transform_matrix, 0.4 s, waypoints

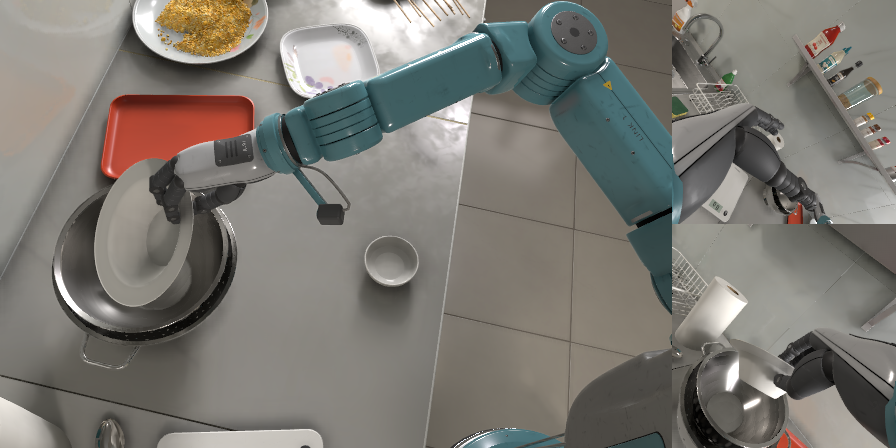R 630 -410 244, 44 0 -90, 90 0 44, 0, tips 14 44 121, 25 56 124, 5 60 125. L 429 64 526, 35 -94 1, -91 -34 25, 96, tips 15 12 123, 21 -106 124, 4 -106 125. Camera 549 -45 886, -13 -45 -88, -99 14 7
right matrix: -0.002 0.899 0.437 0.630 1.000 0.003 -0.002 -0.410 -0.003 0.437 -0.899 0.244; gripper: 0.000; thumb: 0.014 0.044 0.121; index: 0.025 0.056 0.124; middle: 0.005 0.060 0.125
left matrix: 0.226 -0.909 0.349 0.429 0.096 -0.335 -0.937 0.064 0.969 0.246 0.011 0.526; gripper: 0.096; thumb: 0.015 0.012 0.123; index: 0.021 -0.106 0.124; middle: 0.004 -0.106 0.125

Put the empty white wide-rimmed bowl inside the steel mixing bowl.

right matrix: 0.015 0.903 0.429 0.630 1.000 -0.023 0.012 -0.411 0.021 0.429 -0.903 0.234; thumb: 0.019 0.061 0.113; index: 0.020 0.040 0.116; middle: 0.005 0.048 0.118
left matrix: 0.226 -0.910 0.348 0.429 0.096 -0.335 -0.937 0.064 0.969 0.246 0.012 0.526
